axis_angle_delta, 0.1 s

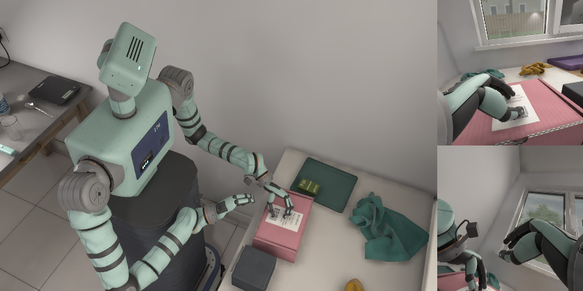R 372 72 194, 63 69 -36, 47 4 88, 14, tips 13 26 104, 18 52 106, 3 53 106. L 465 128 86, 29 -62 -73, -96 -22 -19, 28, tips 16 -20 104, 18 -59 105, 4 -62 105. Base. Camera 614 -583 1251, -31 59 -75, 90 44 -3

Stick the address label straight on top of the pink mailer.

right position: 0.1 0.0 0.0; rotation: 0.43 0.86 -0.26 0.1; gripper: 1.4; thumb: 0.0 0.0 0.0; index: 0.0 0.0 0.0; middle: 0.0 0.0 0.0
left position: 0.1 -0.1 -0.7; rotation: 0.32 0.94 0.14 0.6; gripper: 2.0; thumb: -0.2 -0.5 -0.1; index: 0.0 0.4 -0.1; middle: -0.1 0.2 0.0
base: 0.0 0.0 0.0
